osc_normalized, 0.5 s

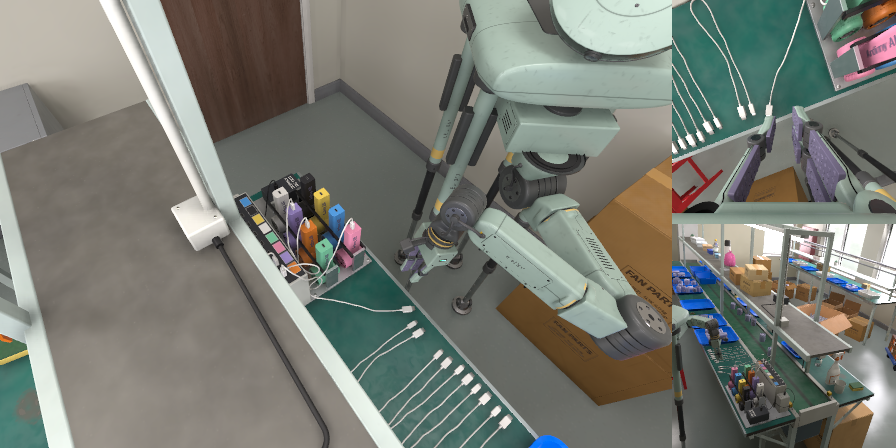R 421 -271 164, 6 -20 -98, -95 -32 1, 21. Base. Camera 831 -431 928, -57 -4 -82, -8 100 0

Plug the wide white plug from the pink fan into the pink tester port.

[0.175, 0.139, -0.572, 0.291, 0.078, -0.201, 0.65, 0.000, 0.000, 0.000]
